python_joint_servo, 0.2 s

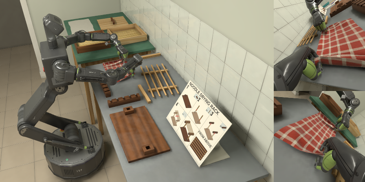R joints 74 13 -72 53 103 -75 -66, 554 -3 12, 0 0 -100, -18 98 0, 12, tips 17 27 106, 18 65 107, 6 44 74, -10 40 66, -21 39 60. L joints 70 50 -75 68 122 -59 -60, 565 242 14, 0 -21 -98, -42 89 -19, 0, tips 18 -39 106, 19 -54 108, 7 -45 63, -10 -43 56, -22 -42 51. Torso joints 329. Base. Camera 61 -1750 1166, 24 77 -59, 95 -32 -3
right.servo_j([1.296, 0.220, -1.265, 0.933, 1.792, -1.314, -1.159])
right.gripper.move(0.012)
right.move_thumb(0.017, 0.027, 0.106)
right.move_index(0.018, 0.065, 0.107)
right.move_middle(0.006, 0.044, 0.074)
right.move_ring(-0.010, 0.040, 0.066)
right.move_little(-0.021, 0.039, 0.060)
left.servo_j([1.218, 0.869, -1.304, 1.194, 2.122, -1.036, -1.054])
left.gripper.move(0.000)
left.move_thumb(0.018, -0.039, 0.106)
left.move_index(0.019, -0.054, 0.108)
left.move_middle(0.007, -0.045, 0.063)
left.move_ring(-0.010, -0.043, 0.056)
left.move_little(-0.022, -0.042, 0.051)
torso.move(0.329)
base.move(0.000, 0.000, 0.000)

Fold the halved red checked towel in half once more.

right.servo_j([1.285, 0.219, -1.266, 0.930, 1.786, -1.305, -1.165])
right.gripper.move(0.013)
right.move_index(0.018, 0.066, 0.107)
right.move_ring(-0.010, 0.040, 0.067)
right.move_little(-0.020, 0.039, 0.060)
left.move_thumb(0.019, -0.047, 0.102)
left.move_index(0.020, -0.047, 0.104)
left.move_ring(-0.010, -0.044, 0.056)
